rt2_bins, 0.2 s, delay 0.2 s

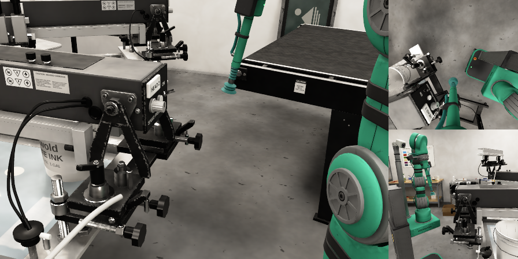R -10 -402 1255, 13 -12 -98, -49 86 -17, 40. Camera 436 197 1528, -47 -77 -44, -86 50 4

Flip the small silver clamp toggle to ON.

1 128 128 128 128 128 128 0
